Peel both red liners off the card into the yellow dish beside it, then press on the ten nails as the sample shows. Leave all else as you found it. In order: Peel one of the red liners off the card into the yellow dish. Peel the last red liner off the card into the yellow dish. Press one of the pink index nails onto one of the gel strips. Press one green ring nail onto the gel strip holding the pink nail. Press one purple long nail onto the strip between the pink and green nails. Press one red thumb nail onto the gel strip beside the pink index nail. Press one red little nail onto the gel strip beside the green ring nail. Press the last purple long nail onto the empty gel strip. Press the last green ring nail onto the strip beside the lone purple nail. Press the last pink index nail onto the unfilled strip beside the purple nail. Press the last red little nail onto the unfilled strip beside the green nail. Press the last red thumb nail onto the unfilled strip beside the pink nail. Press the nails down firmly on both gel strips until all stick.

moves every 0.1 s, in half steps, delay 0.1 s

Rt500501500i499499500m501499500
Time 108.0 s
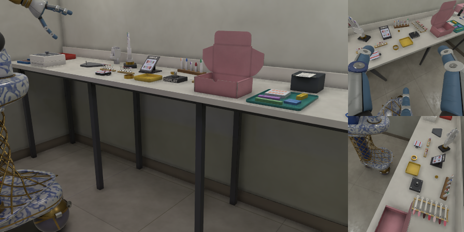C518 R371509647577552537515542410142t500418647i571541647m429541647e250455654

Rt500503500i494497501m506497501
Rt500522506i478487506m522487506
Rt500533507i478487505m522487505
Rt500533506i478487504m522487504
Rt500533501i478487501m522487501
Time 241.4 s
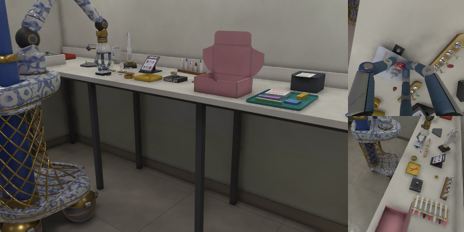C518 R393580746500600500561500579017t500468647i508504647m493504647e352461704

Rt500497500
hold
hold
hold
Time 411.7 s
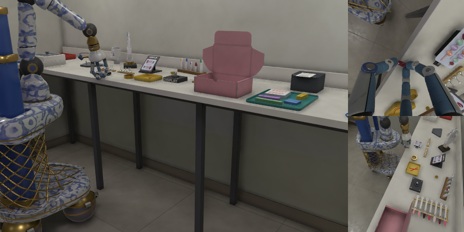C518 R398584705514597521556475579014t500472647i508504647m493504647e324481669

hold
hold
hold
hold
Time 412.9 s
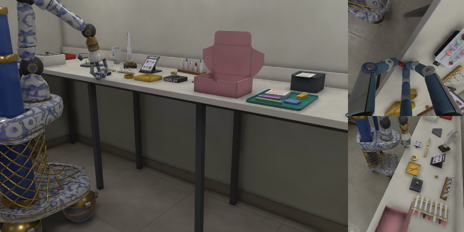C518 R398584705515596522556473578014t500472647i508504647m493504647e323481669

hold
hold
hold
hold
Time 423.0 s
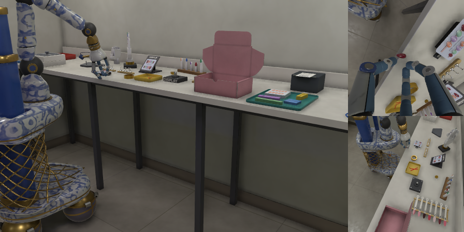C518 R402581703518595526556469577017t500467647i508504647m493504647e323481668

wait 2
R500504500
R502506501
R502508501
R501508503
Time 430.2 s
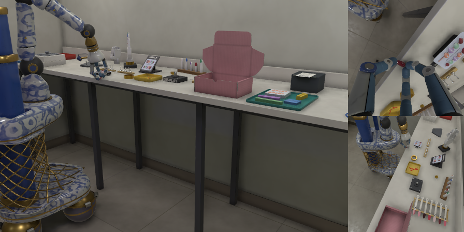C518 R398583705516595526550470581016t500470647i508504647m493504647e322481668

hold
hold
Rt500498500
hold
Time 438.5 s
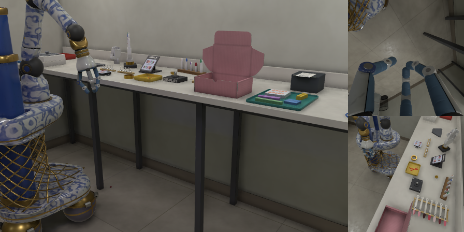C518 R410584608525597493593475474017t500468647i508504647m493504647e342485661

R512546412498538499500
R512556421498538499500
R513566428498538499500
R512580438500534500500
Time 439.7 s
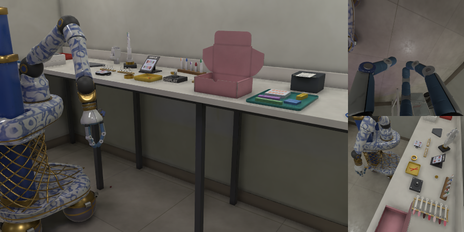C518 R416641578512598484560480423017t500468647i508504647m493504647e383519637

R510612489502522501500
R508608489502522501500
R507598490502518501500
R506574492503512499500
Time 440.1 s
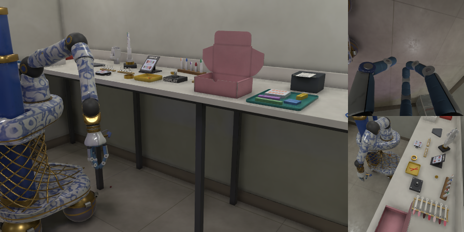C518 R417663575508598484548482414017t500468647i508504647m493504647e390538632

R506546497501508498500
R504522500
hold
R499500502500500500500
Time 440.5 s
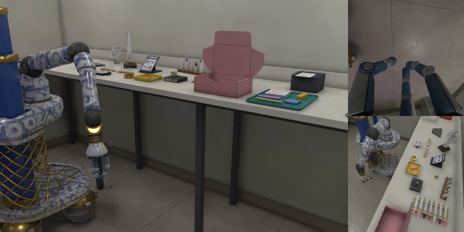C518 R418669575508598485545483412017t500468647i508504647m493504647e391544630

hold
R500500500
R500504500
R500510500e503512504
R500520500e502522505
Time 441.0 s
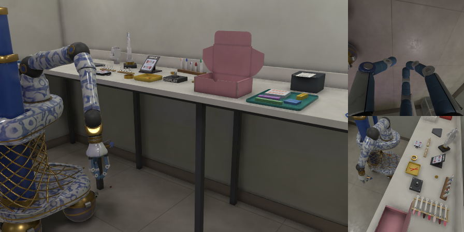C518 R418670575508598485545483412017t500468647i508504647m493504647e391545630

R502528501e501530503
R500534500e500534500
R500542500e501540498
R500548500e501544498
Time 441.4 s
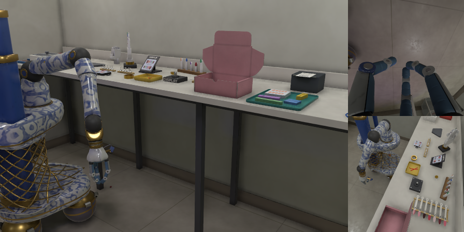C518 R418678575508599485545483412017t500468647i508504647m493504647e392552630

R500542500e501542498
R500536500e498536499
R500536500e498536499
R500540500e500540500
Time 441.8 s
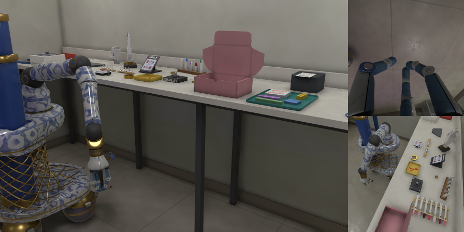C518 R418687575508599485545483412017t500468647i508504647m493504647e392561630

R500538500e499538502
R500542500e500542500
R500540500e500540500
R500538500e500540500
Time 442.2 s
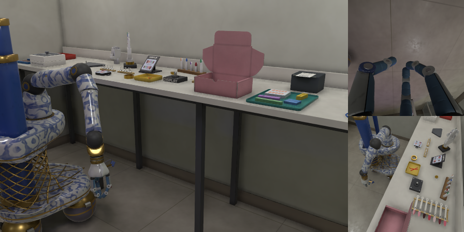C518 R418696575508599485545483412017t500468647i508504647m493504647e392570630

R500540500e500542500
R500542500e500542500
R500540500e500540500
R500538500e500538500
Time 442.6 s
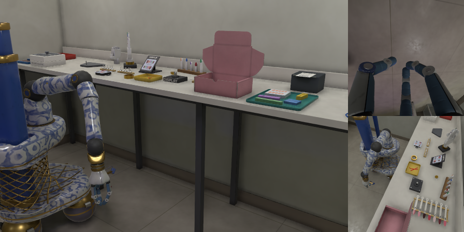C518 R418704575508599485545483412017t500468647i508504647m493504647e392578630

R500536500e499536502
R502540501e500540500
R500540500e500540500
R500540500e500540500
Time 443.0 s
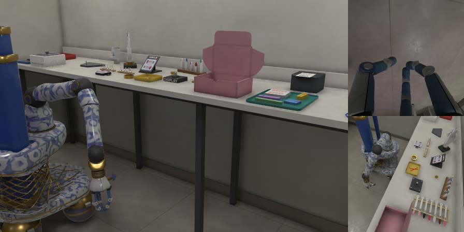C518 R418713575508599485545483412017t500468647i508504647m493504647e392587630

R500538500e499538502
R500540500e500542500
R500540500e500540500
R500538500e500538500
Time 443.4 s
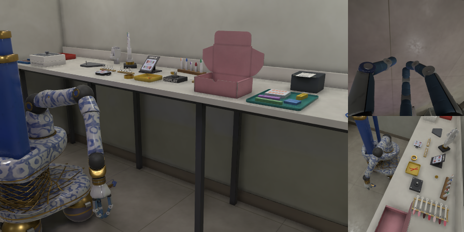C518 R418721575508599485545483412017t500468647i508504647m493504647e392595630

R500538500e500538500
R500538500e500538500
R500538500e500538500
R500538500e500538500
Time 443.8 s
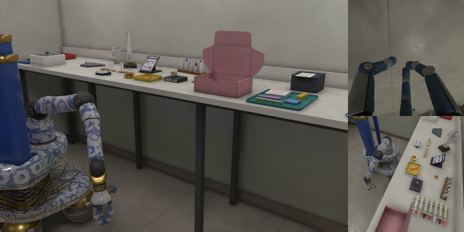C518 R418729575508599485545483412017t500468647i508504647m493504647e392603630

R500536500e499536502
R500538500e499538502
R500542500e500542500
R500540500e500540500
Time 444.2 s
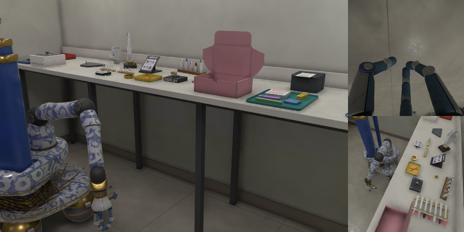C518 R418738575508598485545483412017t500468647i508504647m493504647e392612630

R500536500e499536502
R500530500e498534504
R500526500e498528504
R499518502
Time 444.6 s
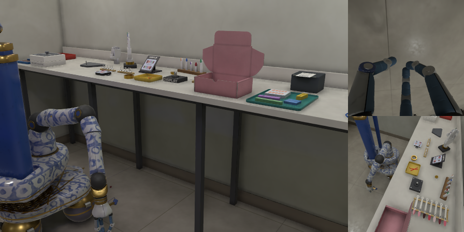C518 R418744575508598485545483412017t500468647i508504647m493504647e391619631

hold
hold
R500502500
hold
hold
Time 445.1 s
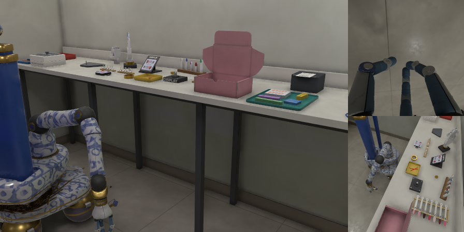C518 R418745575508598485545483412017t500468647i508504647m493504647e391620630

hold
B499498500
B496492500
B492484500
B489476500
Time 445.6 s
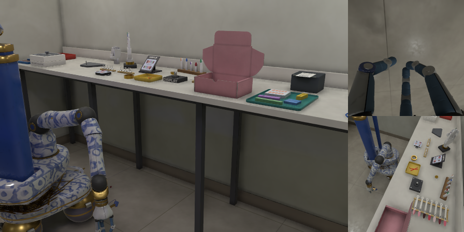C518 R421745573508598485545483412017t500468647i508504647m493504647e394620628

B486469499
B484464499
B482461499
B481459500
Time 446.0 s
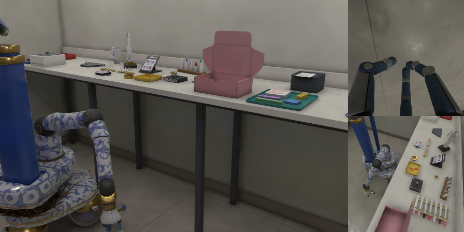C518 R433745563508598485544483412017t500468647i508504647m493504647e407620618

B480458500
B481459500
B482461499
B484465499
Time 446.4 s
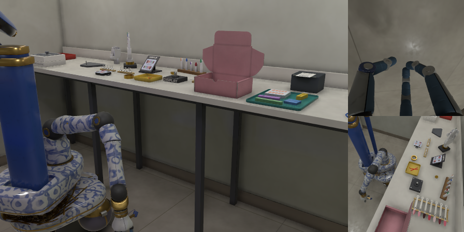C518 R448745551508599485544483412017t500468647i508504647m493504647e421620606

B486470499
B489477500
B492484500
B496492500
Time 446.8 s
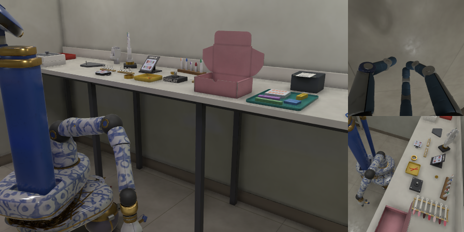C518 R457746543508599485544483412017t500468647i508504647m493504647e430620599

hold
hold
hold
R501500503
R505502512
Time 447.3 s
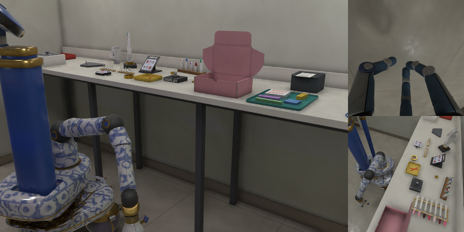C518 R457746543508599485544483412017t500468647i508504647m493504647e431620598

R512504529502498501500
R524506553504494502500
R535508577505492503500
R542512594504492505500
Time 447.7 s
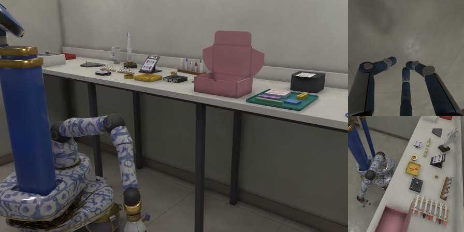C518 R461747551507599487547485413017t500468647i508504647m493504647e434620604

R543514599506490505500
R544514602507490504500
R544512602507490504500
R541512604507490504500
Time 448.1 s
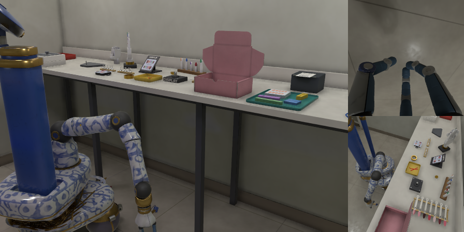C518 R470749572505599491553490416017t500468647i508504647m493504647e438621618

R535512606507490504500
R532512609507492504500
R525512608505492503500
R520512609507490504500
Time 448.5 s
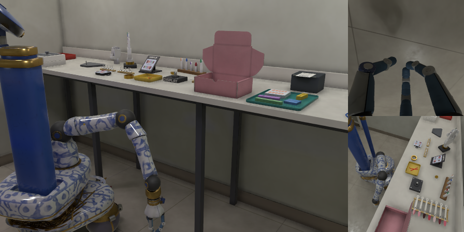C518 R477752595503600496559495419017t500468647i508504647m493504647e441623632

R515512611508490506500
R508510610510492507500
R504510610510492507500
R499512610508492506500
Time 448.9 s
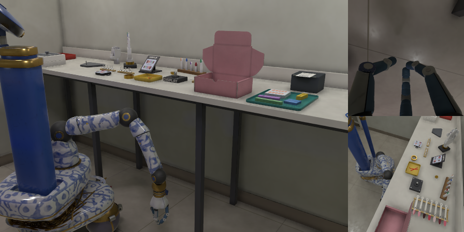C518 R479754619498600502564502423017t500468647i508504647m493504647e441625644

R495512610508492506500
R490510610508490506500
R486510610508490506500
R481510610507492508500e488512557
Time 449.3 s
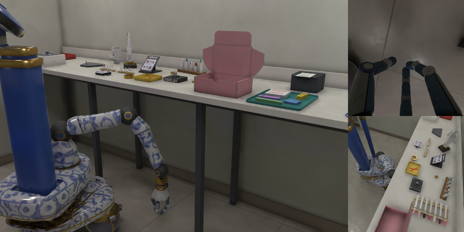C518 R478757642493600507569510428017t500468647i508504647m493504647e439627656

R475510609509492509500e488514554
R472510602510492507500e487510547
R470510597508492506500
R467510591507492508500
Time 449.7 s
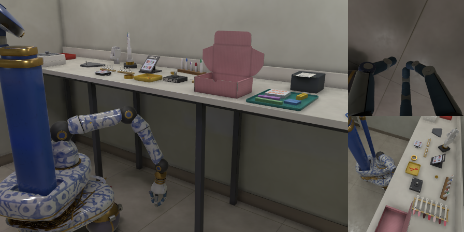C518 R472759665487598512572517433017t500468647i508504647m493504647e436629667

R462510586507492508500
R459510584509492509500
R457510583509492509500
R453510582507492508500
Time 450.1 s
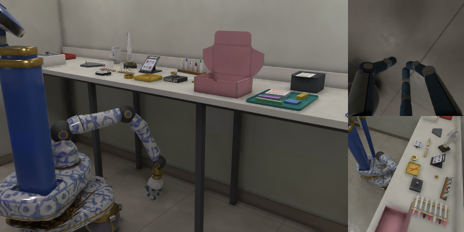C518 R463761683480597516574525438017t500468647i508504647m493504647e433631674

R451508578507492508500
R446510578507492508500
R445510575507492508500
R441510575509494509500
